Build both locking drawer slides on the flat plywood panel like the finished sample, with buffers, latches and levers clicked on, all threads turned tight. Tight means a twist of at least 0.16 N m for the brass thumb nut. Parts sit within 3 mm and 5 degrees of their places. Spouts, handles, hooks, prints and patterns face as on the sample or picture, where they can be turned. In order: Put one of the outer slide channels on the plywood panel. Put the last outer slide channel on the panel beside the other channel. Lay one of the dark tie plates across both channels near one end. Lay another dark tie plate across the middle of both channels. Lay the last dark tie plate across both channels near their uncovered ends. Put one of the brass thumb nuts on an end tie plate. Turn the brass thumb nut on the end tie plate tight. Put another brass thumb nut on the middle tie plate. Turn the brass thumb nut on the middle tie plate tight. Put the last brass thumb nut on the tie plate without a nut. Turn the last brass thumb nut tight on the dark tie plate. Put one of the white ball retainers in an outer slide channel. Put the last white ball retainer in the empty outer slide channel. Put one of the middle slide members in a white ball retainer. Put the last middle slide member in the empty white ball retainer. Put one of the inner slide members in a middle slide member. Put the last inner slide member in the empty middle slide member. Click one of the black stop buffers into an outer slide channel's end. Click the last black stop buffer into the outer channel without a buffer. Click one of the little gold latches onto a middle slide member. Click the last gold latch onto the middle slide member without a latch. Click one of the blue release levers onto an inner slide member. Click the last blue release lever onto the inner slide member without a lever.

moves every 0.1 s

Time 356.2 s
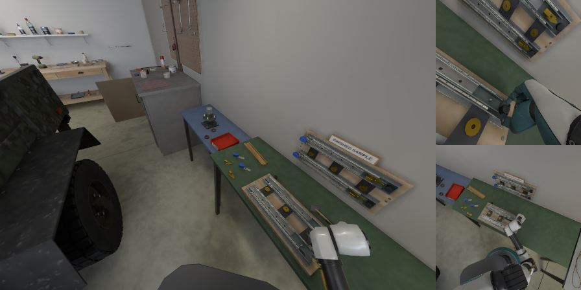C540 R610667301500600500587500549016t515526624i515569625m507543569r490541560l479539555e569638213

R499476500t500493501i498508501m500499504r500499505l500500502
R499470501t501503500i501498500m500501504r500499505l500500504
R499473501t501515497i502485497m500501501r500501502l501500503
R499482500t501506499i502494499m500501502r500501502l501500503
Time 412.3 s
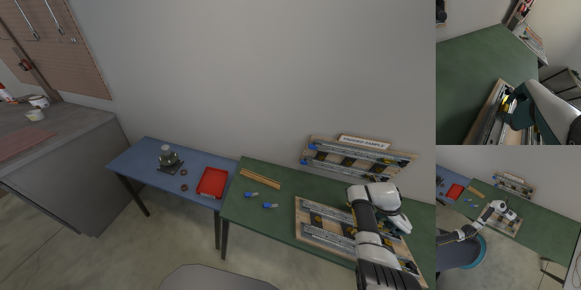C540 R666666312500600500592500461005t516533624i517562625m507545563r490542556l478542551e591617259

hold
hold
hold
R499498499t502515495i501485495
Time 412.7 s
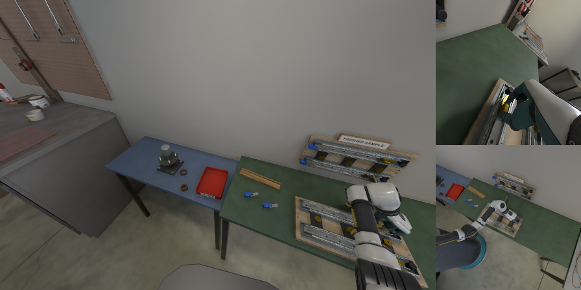C540 R666666312500600500592500461005t516533624i517562625m507545563r490542556l478542551e591617259

Rt500499500i500499500
Rt500498500i500502500
Rt500496500i501504500
Rt500491500i501508500m500499503r500499502l500499501
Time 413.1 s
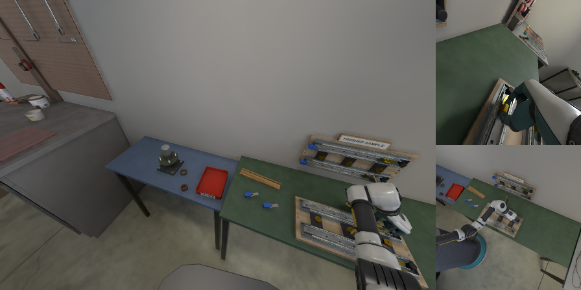C540 R666666312500600500592500461010t516530624i516565625m507545563r490542556l478542551e591617259

Rt499491500i499509500m500499506r501497503l501497503
Rt499494500i499504500m499500507r500499506l501498505
Rm499500506r500499504
R500497499501499502500t499500500i499499500m500500506r500500503
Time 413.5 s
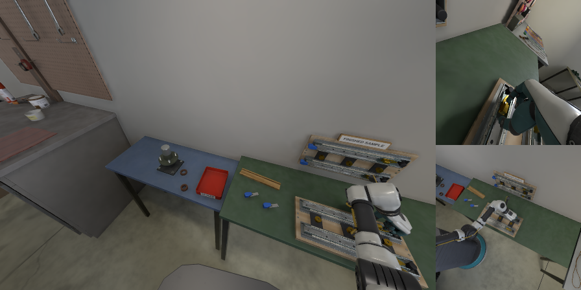C540 R666666312500600500592500461020t516522624i516571625m506544570r490540562l479539556e591617259

R503496498503497506500m500499504r500500502l500501503
R505497498503497508500m500500502r500500502
R503500498m500500501r500500502
R500504499r500500502l500500501
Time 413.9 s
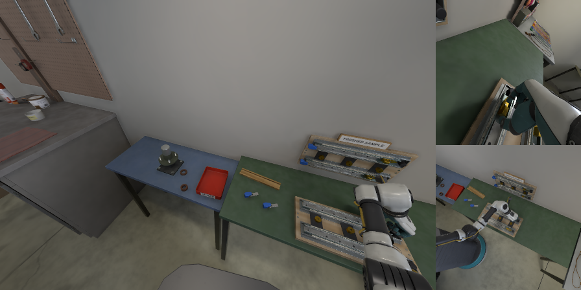C540 R668667312492600503593509464020t515522624i515571625m506543573r490540564l478540558e593615259

R498508499r500500502
R498511499r500500502l500499501
R497515499
R496519500
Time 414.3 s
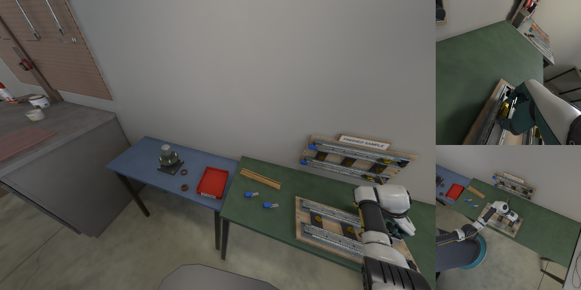C540 R670667313494600503593507464019t515522624i515569624m506543574r490540566l478539559e594615260

R496522500t500501500
R495523500500500503500t501506499i501498500m500501500r500500499
Rt501512498i501494500m500500497r500500497l501501498
R494519501t501517497i502491499
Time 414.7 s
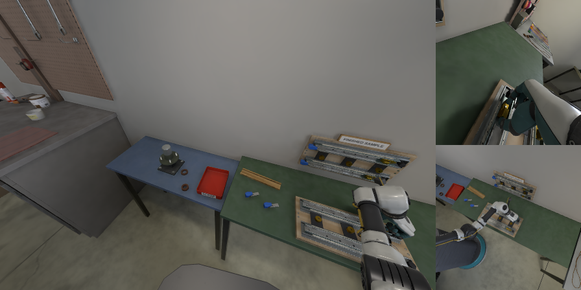C540 R671668313496600504593505464020t515520624i515566623m507543572r490540564l479540558e595614262

R493512501t501519496i502489499m500500497r500500497l501501497
R493505501m500500497r500500497
R494499501t501516496i502489498m500500497r500500497l500500498
R493496501499500501500t501512498i501492499m500500497r500500497l500500498
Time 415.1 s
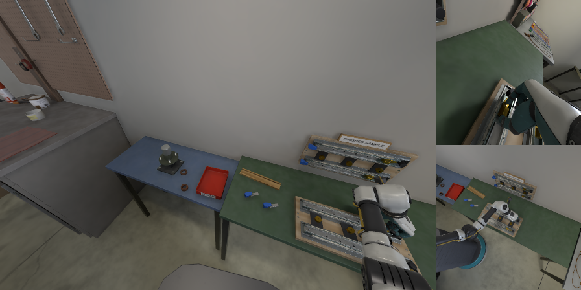C540 R669667312494600503593507464016t515524624i515567624m507543568r490540561l479540555e593615260

R492495502498500496500t501506499i501497500m500500497r500500497l500500498
R491495502498500493500t501504499i501498500m500500497l500501498
Rt500495501i499506501m500500503r500500503l500499502
Rt500493501i499507501m500500506
